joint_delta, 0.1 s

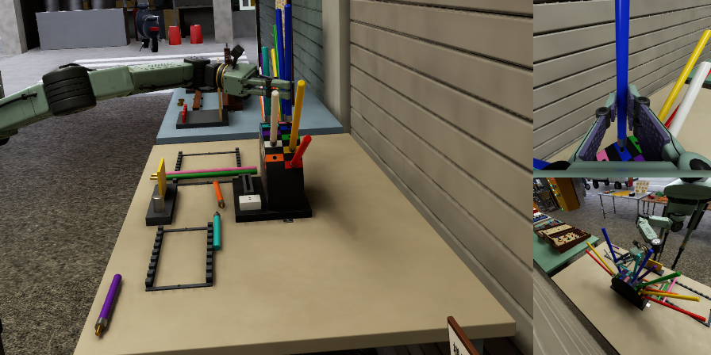R joints 43 108 -92 92 -155 78 105, 978 -81 1106, 86 -49 -14, -51 -83 -24, 14. Torso joints 619. Base. Camera 807 -1559 1351, 7 95 -30, 99 -9 -4

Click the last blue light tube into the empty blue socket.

R496489491505488505510486 B500500500
